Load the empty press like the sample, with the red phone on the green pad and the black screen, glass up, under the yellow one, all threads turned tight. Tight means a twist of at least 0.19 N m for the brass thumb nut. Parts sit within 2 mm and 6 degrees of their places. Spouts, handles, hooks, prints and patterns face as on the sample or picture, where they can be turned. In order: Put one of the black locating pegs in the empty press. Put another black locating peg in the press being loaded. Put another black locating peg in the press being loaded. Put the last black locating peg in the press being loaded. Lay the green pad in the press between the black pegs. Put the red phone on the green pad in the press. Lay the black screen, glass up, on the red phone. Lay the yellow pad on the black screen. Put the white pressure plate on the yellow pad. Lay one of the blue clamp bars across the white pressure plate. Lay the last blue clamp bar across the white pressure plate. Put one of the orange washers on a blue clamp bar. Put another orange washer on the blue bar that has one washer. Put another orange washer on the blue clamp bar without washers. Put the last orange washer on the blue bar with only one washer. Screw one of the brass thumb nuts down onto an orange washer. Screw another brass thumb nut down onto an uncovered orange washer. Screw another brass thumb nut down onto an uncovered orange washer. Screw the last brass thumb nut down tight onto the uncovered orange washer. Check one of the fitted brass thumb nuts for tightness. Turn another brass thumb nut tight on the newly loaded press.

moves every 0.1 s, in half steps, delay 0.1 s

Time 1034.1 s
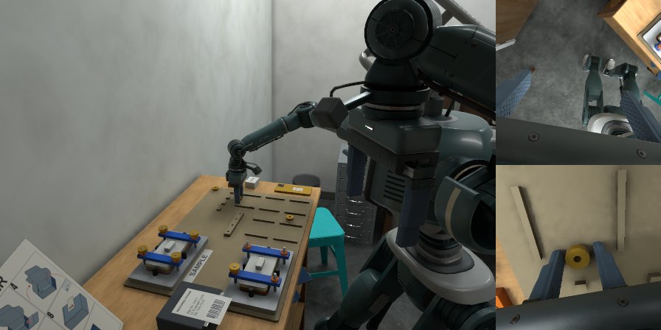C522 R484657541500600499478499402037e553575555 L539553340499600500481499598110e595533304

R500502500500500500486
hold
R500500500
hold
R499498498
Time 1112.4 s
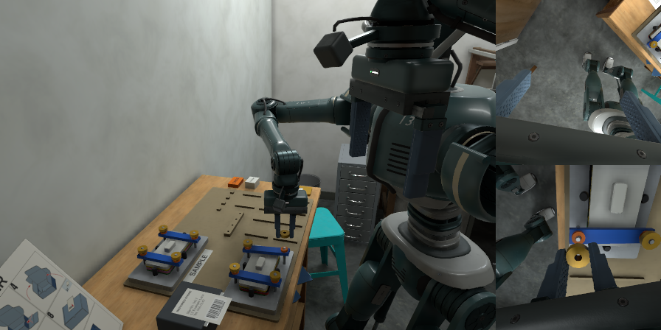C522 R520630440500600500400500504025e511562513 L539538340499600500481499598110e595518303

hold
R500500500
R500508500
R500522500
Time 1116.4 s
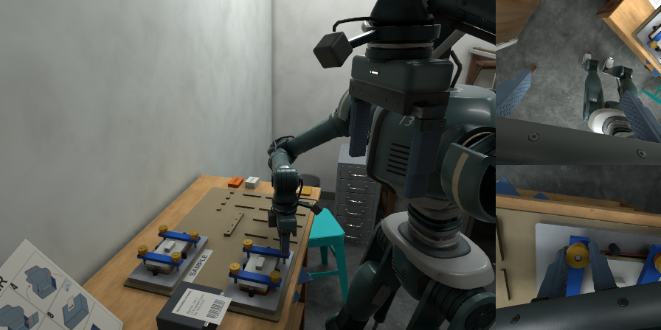C522 R520642440500600499485499401025e526599514 L539538340499600500481499598110e595518303

R502502499499608498500e510514497
R502502499499608498500
R501502497499608498500e513518495
R501502497499602498500
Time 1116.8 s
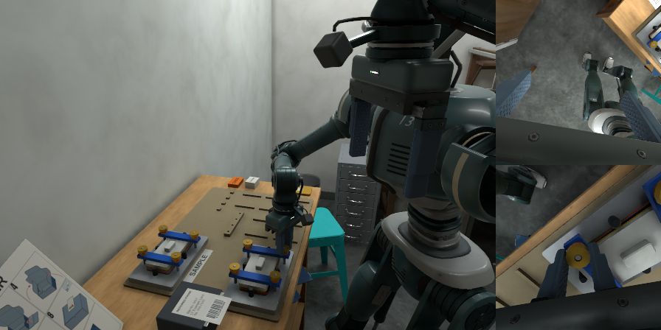C522 R520642440500600500419500442025e529602513 L539538340499600500481499598110e595518304

R501502497500564500500
R501502497500524500500
hold
hold
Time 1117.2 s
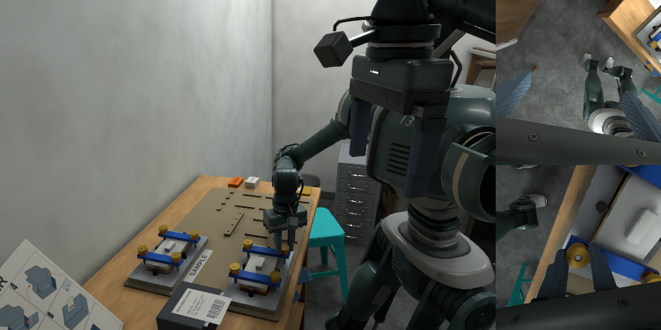C522 R520642440500600500406500467025e531604512 L539538340499600500481499598110e595518303

R501502497500456500510
R501500497500410500500
R500498500500392500500
R500498500500390500500
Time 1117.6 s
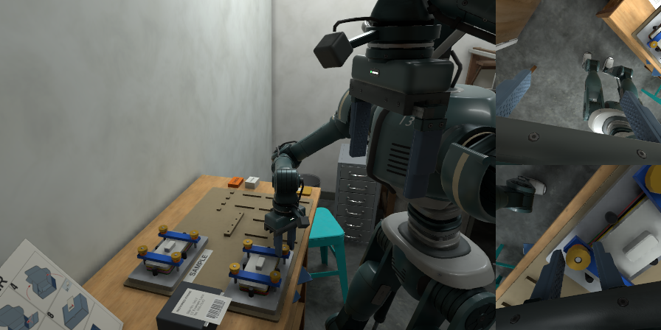C522 R520642440500600500428500431035e529602513 L539538340499600500481499598110e595518303

R500500500500390500500
R500500500500392500500
R498500501500392500500
R501500502500392500500
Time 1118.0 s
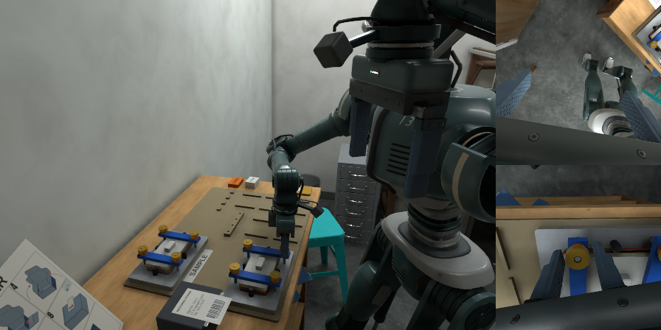C522 R520642440500600500510500401035e523594514 L539538340499600500481499598110e595518303

R501500502500390500500
R500500500500390500500
R500500500500392500500
R500500500500390500500
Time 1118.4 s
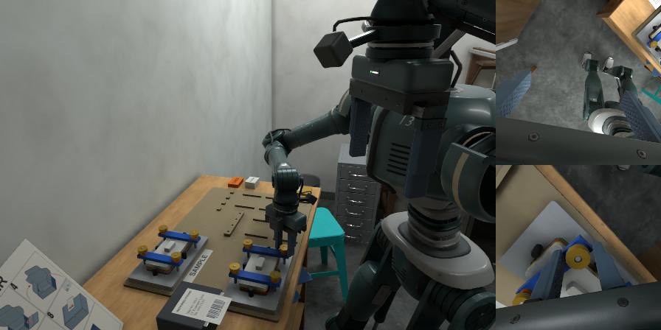C522 R520642440500600500572500431035e521590515 L539538340499600500481499598110e595518303

R500500500500390500500
R498500501500392500500
R500500500500390500500
R500500500500390500500
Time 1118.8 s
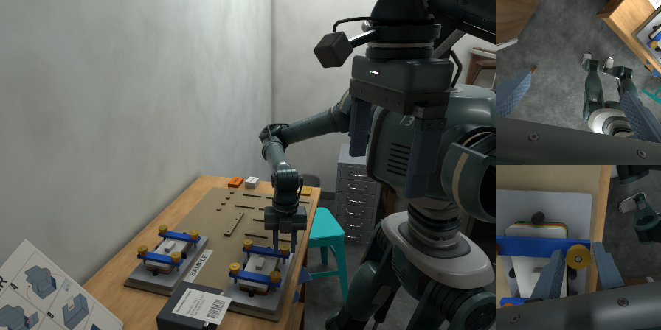C522 R520642440500600500599500515035e518583515 L539538340499600500481499598110e595518303

R500500500500390500500
R500500500500392500500
R500500500500392500500
R500500500500392500500
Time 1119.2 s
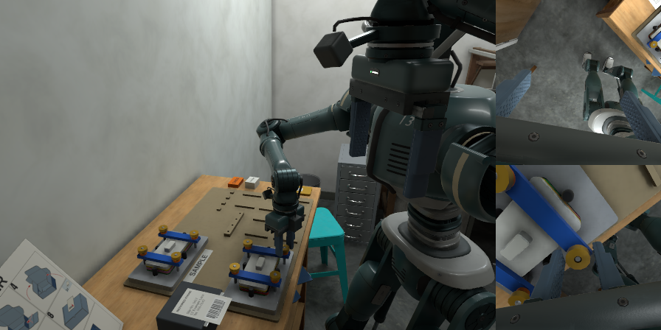C522 R520642440500600499557500582035e516579514 L539538340499600500481499598110e595518303

R500500500500390500500
R500500500500390500500
R500500500500390500500
R500500500500390500500
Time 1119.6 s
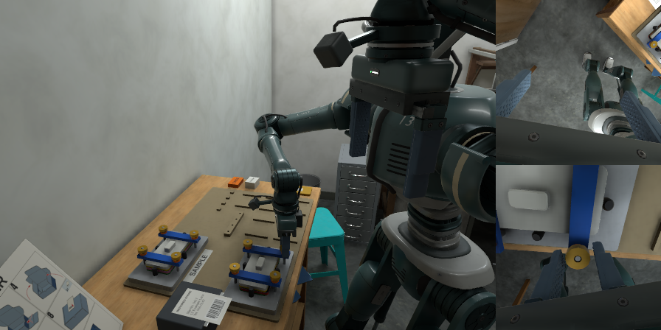C522 R520642440500600500490501600035e514575514 L539538340499600500481499598110e595518303

R501500502500390500500
R500500500500390500500
R500500500500392500500
R498500501500400500487
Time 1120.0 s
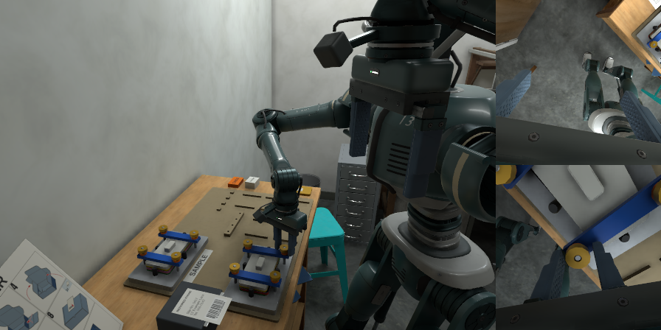C522 R520642440501600500421501561035e513571513 L539538340499600500481499598110e595518303

R498500501500436500500
R500500500500484500500e496488498
R500500500500544500500
R500500500500588500500
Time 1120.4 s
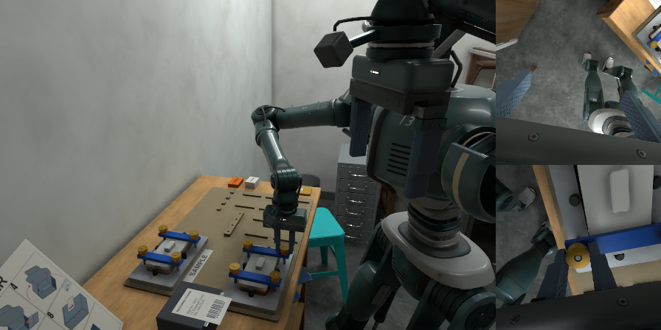C522 R520642440501600499408501540025e512568512 L539538340499600500481499598110e595518303

R500500500500610500500
R500500500500612500500
R498500501500612500500
R498500501500614500500
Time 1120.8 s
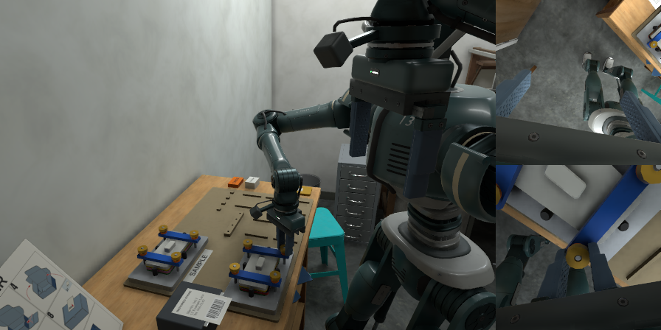C522 R520642440500600499456501590025e513572513 L539538340499600500481499598110e595518303

R498500501500616500500
R498500501500614500500
R498500501500612500500
R498500501500614500500e507518505
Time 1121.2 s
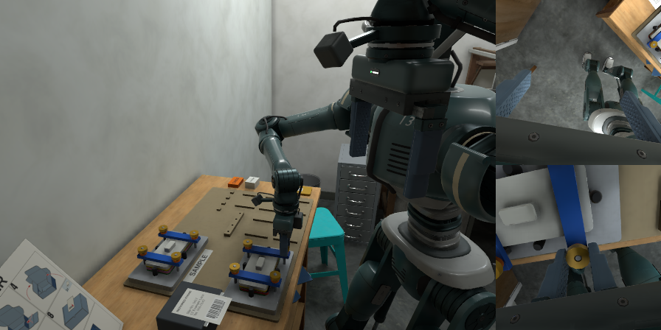C522 R520642439500600499538500593025e515577514 L539538340499600500481499598110e595518303

R498500501499614498500
R499500503499614498500
R499500503500614500500
R499500503500614500500
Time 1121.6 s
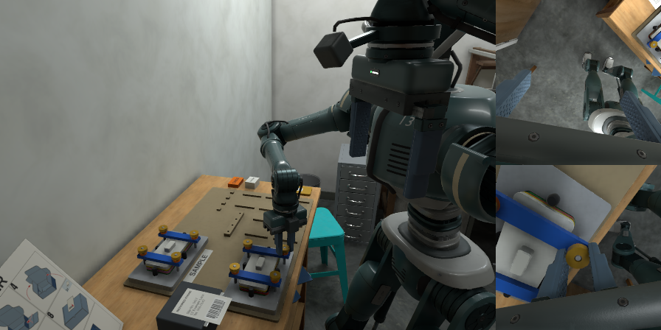C522 R520642439500600499594500534025e517582515 L539538340499600500481499598110e595518303

R499500503500614500500
R501500502502614499500
R501500502502612499500e510520501
R501500502499614498500
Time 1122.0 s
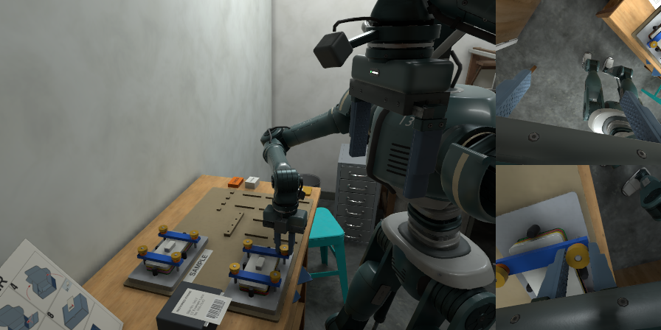C522 R520643439500600500588500453025e520587515 L539538340499600500481499598110e595518303

R501500502499612498500
R503500501500614500500
R503500501500614500500
R503500501499614498500
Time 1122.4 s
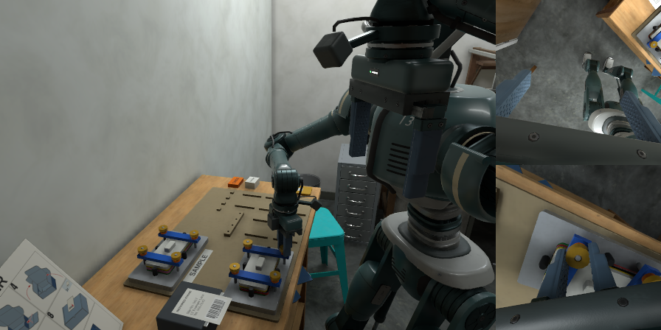C522 R520643440500600500513500401025e524594515 L539538340499600500481499598110e595518303

R502500499499612498500
R502498499499612498500e515524494
R502498499499612498500
R503498498499612498500
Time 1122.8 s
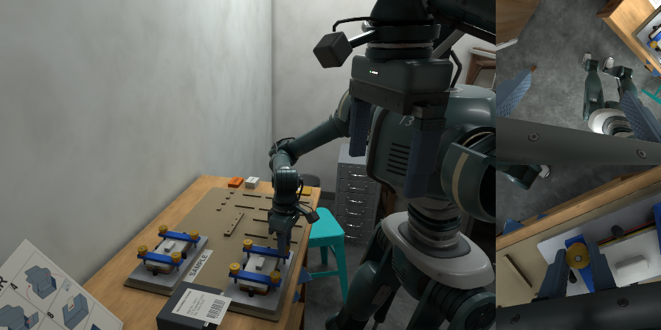C522 R520643440500600500445500417025e526599514 L539538340499600500481499598110e595518303

R502498496499614498500
R501498497499606498500
R501498497498568501500
R501498497498524501500
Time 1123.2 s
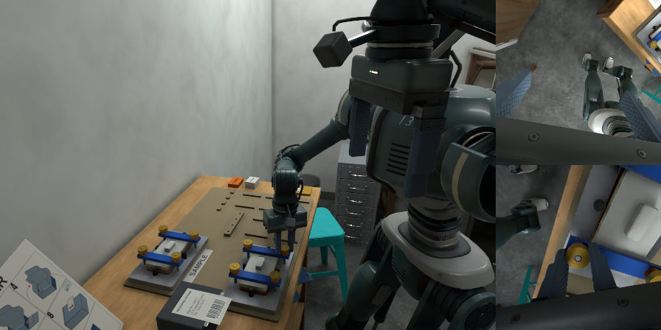C522 R520643440500600500402500482025e532606512 L539538340499600500481499598110e595518303

hold
hold
R501498497500454500511
R501498497500406500500
